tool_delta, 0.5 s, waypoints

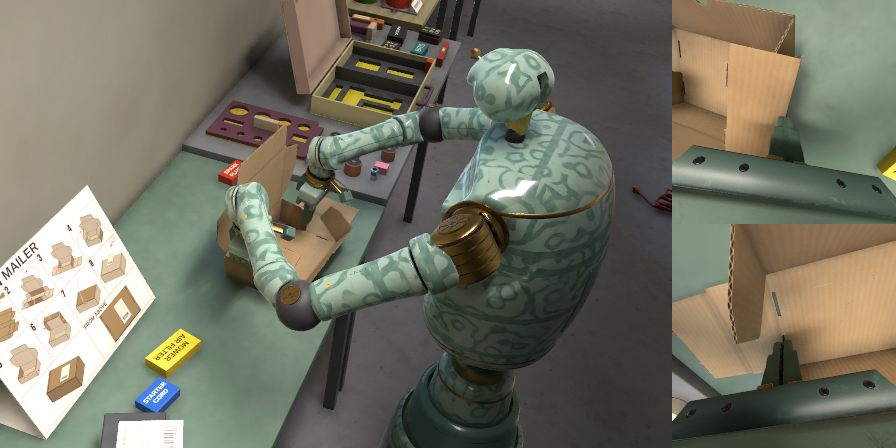R 63 1268 1662, -14 99 7, -42 1 -91, 2. L -52 1221 1413, 10 97 22, -40 24 -88, 0. Base. Camera 2115, 7 61 79, 99 -11 0

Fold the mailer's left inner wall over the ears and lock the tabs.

R503501511500503501498 L499470500492500501518 B500500500
